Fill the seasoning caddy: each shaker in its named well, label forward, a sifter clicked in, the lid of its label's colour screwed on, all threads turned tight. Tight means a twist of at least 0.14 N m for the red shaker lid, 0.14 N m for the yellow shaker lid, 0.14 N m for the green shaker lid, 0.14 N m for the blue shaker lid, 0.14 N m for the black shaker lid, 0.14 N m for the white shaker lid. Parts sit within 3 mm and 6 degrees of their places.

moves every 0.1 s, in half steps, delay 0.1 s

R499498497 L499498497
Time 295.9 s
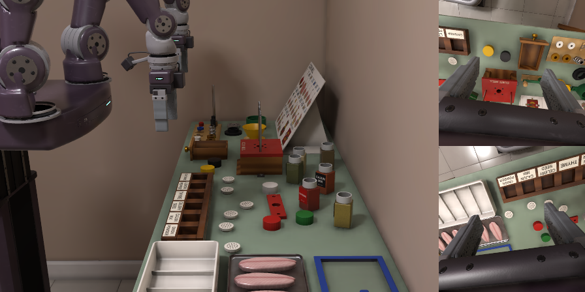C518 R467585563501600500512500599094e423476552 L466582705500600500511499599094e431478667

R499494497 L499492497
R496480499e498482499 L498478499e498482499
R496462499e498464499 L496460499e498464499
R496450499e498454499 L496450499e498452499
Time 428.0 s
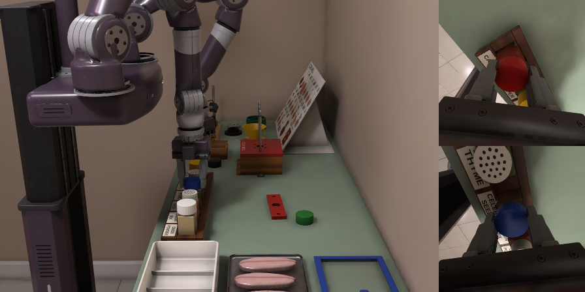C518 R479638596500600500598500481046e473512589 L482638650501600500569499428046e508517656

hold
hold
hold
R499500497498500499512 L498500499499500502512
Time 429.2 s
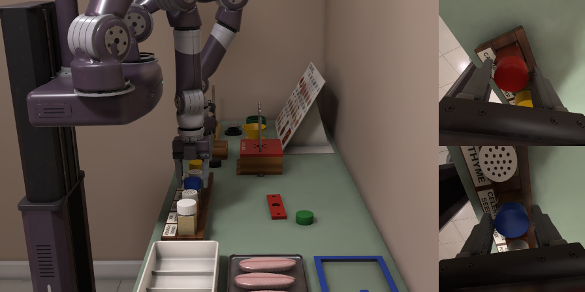C518 R479638596500600500600500505058e473512589 L481638650500600499585500448058e508517656

R499498497500390500500 L499498497502380501500
R499500497502390501500 L498496499500378500500
R498498499502390501500 L496496499500378500500
R498498499502388501500 L497498497502378501500
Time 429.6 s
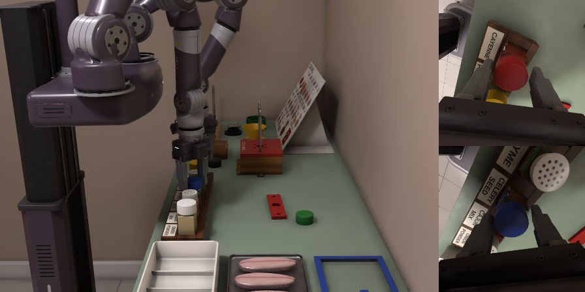C518 R479638596500600500566500575058e473512589 L481638650500600499595500532058e507517656

R498498499500390500500 L499498497502378501500
R499500497500390500500 L499498497500378500500
R498498499500390500500 L498498499500378500500
R498498499500390500500 L496500499500378500500
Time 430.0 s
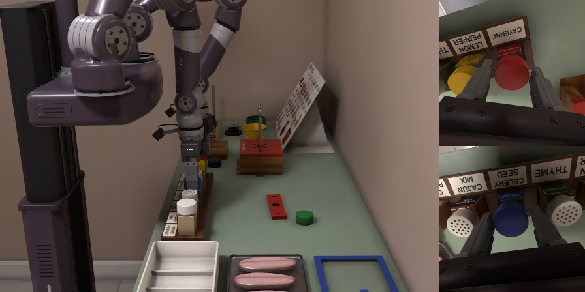C518 R479638596500600500491500600058e473512589 L481638650500600500536500593058e507516656

R498498499502390501500 L496498499502378501500
R497500497501390503500 L497498497502378501500
R499500497500390500500 L499498497500380500500
R497500497500388500500 L499498497500378500500
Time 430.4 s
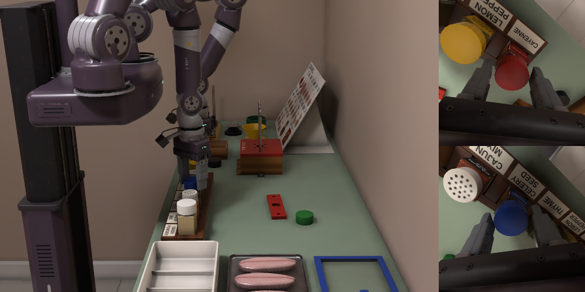C518 R479638596500600500422500562058e473511588 L481638650500600500451500587058e507516655

R498498499500390500500 L498498499500378500500
R498498499500390500500 L498498499500378500500
R498498499500390500500 L498500499501378498500
R496500499502390501500e497500497 L499500497502380501500
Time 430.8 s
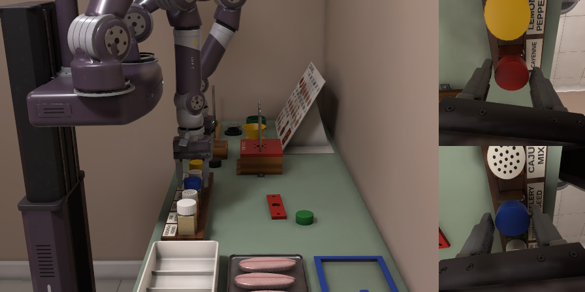C518 R479638596500600500401500486058e473511589 L481638650500600499402500518058e506516656

R497500497502390501500 L499498497502378501500
R499498497500390500500 L499496497500388500500e517506505
R498496499500390500500 L498496499500408500500
R498500499500400500500 L498500499500438500500
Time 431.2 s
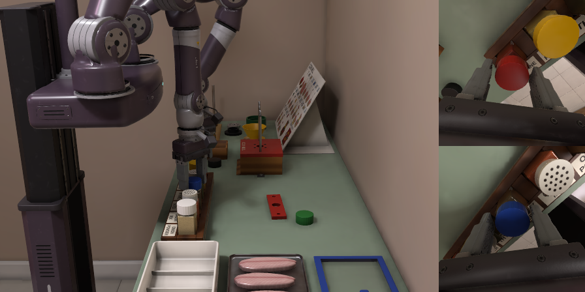C518 R479637596500600500442500419058e473511589 L481637650500600500420500440058e507516656

R498500499502418501500 L498500499501470498500
R500498500502444501485e509500506 L497498497501492498485
R499498497500474500500 L497498497
Re507498509
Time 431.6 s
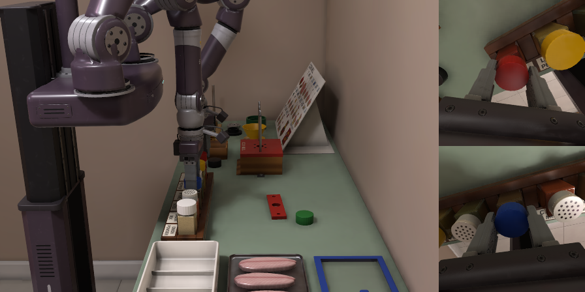C518 R479638596500600500491500400047e473511589 L481638650501600500434500424046e508517656

Re506498507
R499498497500516500496 L498500499500516500496
R499498497500544500500 L498500499500544500500
R498500499498574499500 L498500499500574500500
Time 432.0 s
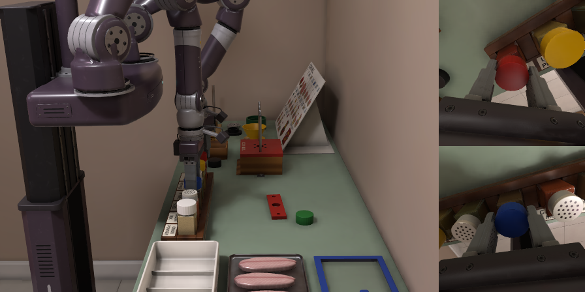C518 R479638596500600500484500401047e473511589 L481638650501600500429500430046e508517656

R498500499498598499500 L499500497500598500500
R498500499498612499500 L499500497500612500500
R499500497501618498500 L499500497500618500500
R499500497501618498500 L499500497500618500500
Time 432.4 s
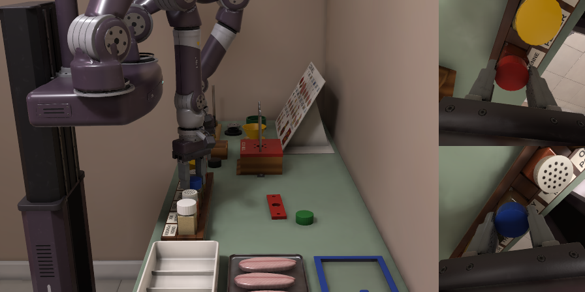C518 R479638596500600500422500437047e473512589 L481638650501600500400501494046e508517656

R499500497500616500500 L499500497500618500500
R498500499500616500500 L499500497497618501500
R498500499500618500500 L499500497497620501500
R498500499500616500500 L499500497498618499500
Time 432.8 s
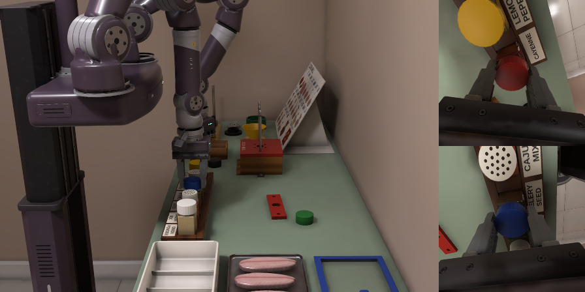C518 R479638596501600500402501517047e473512589 L481638650500600500430500572046e508517656

R500500500500616500500 L499500497499618497500
R500500500500618500500e499502497 L499500497498618499500
R500500500500616500500e500502496 L499500497500616500500
R500500500501616498500e498502495 L499500497500618500500
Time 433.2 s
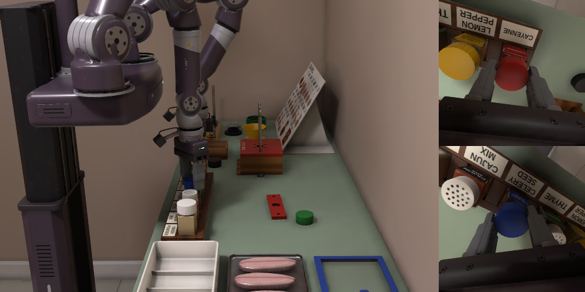C518 R479638596500600499448501586047e473512590 L481638650500600500507500600046e508517656

R500500500501616498500e496502494 L499500497498620499500
R500500500501616498500e498502495 L499500497498618499500
R500500500501618498500e498502495 L499500497498618499500
R500500500501616498500e498502495 L499500497498616499500
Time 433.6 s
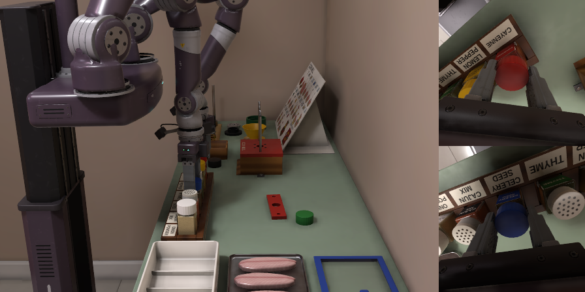C518 R479638596500600499530501595047e473512590 L481638650500600500580500560046e508517656

R500500500501616498500e498500495 L499500497498618499500
R502500501501618498500e496502494 L497500497500620500500
R502500501501618498500e496502494 L497500497500620500500
R501498498501608498500e497500497 L497500497498610499500
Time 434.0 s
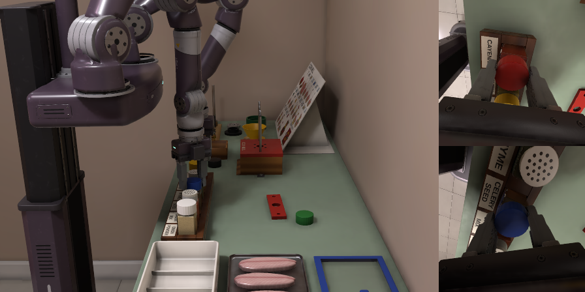C518 R479638596500600500591500540047e473512589 L481638650501600500598500480046e508517656

R500498500499590497505e498500499 L499500497497592501500
R499500502499564497500e497500501 L500500500500564500500
R501500503501532498500e529498535 L500500500501532498500
Re532496534
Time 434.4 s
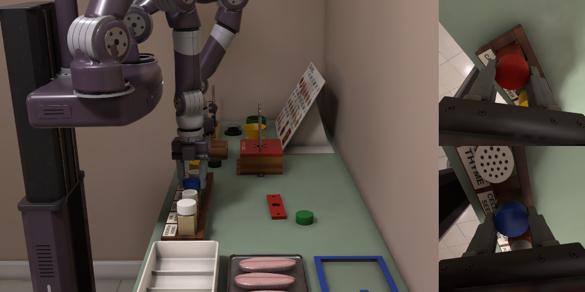C518 R479638596500600500599500487047e473512589 L481638650500600500573500431047e508517656

Re532496534
Re532496534
Re532496534
Re532496534
Re532496534
Re532496534
Re532496534
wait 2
R500498500500502500512
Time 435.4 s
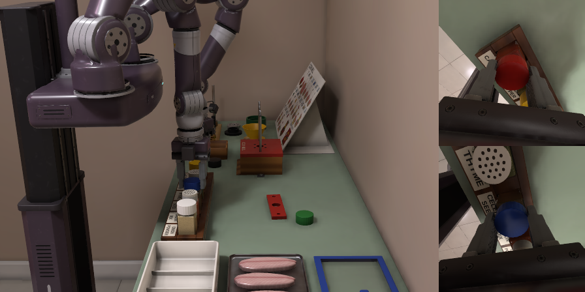C518 R479638596500600500599500486047e473512589 L481638650501600500572499430046e508518656

hold
hold
R499500497
R499492497
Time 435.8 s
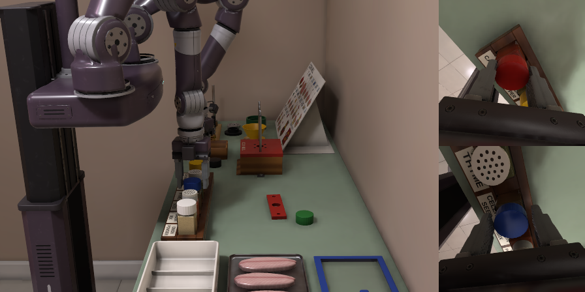C518 R479638596500600500599500485059e473512589 L481638650500600500572500430046e508518656

R499478497
R498464499
R498460499
R501462496500496500500
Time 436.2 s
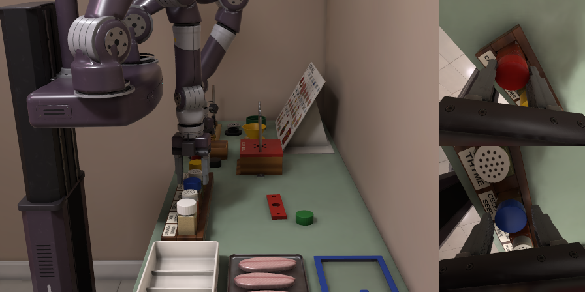C518 R479634596500600500599500484059e473508589 L481638650500600500572500430046e508518656

R508470497500492500500
R524482494500480500500
R547494491500460500500
R549498489500460500500
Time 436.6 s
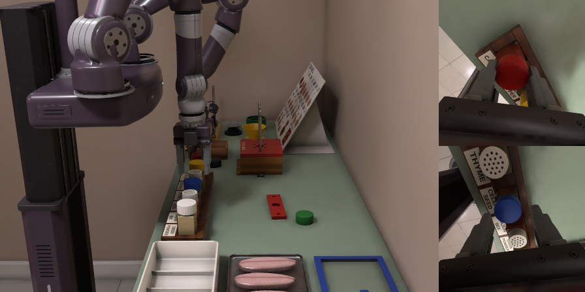C518 R482628596500600500600500491059e475502589 L481638650501600500572499430046e508518656

R528500494500478500500
hold
R498498499
hold
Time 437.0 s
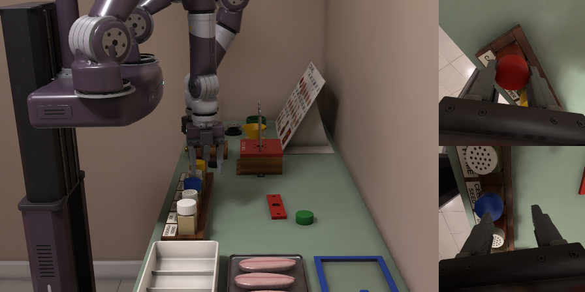C518 R489628595500600500599500510059e481502588 L481638650500600500572500430046e508518656

hold
hold
hold
hold
R505500498500494500506
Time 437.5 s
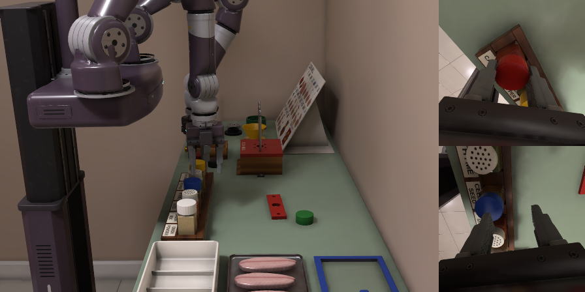C518 R488628595500600500600500510059e481502588 L481638650500600500572500430046e508518656

R544506492502462501500
R588514485502428501500
R606522482500416500500
R604528481500416500500
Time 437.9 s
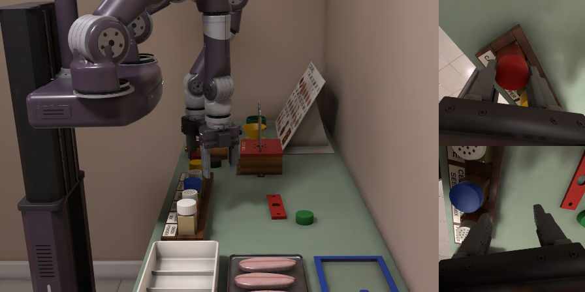C518 R500630593500600501591500542065e490503587 L481638650501600500572499430046e508518656

R607532480500412500500
R619536482500406500500
R630542482496400500500e527576453 Le495498496
R642550479491392501500e522598455
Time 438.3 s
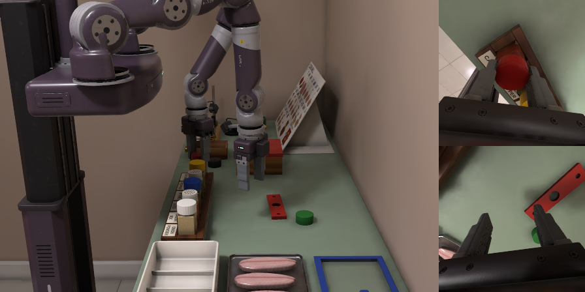C518 R521636590501600506552495585065e505510581 L481638650501600500572500430046e509518656

R648552464488386497500
R625538468495406496500
R579534486501434496500
R550530492501456496500 L499498497500502500500
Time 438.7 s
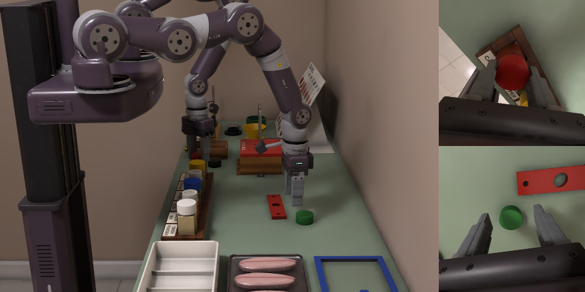C518 R547646585499600500484500599065e510529573 L481638650500600500571500430046e507517656

R527520496501476498500
R512510498501490498500
hold
hold
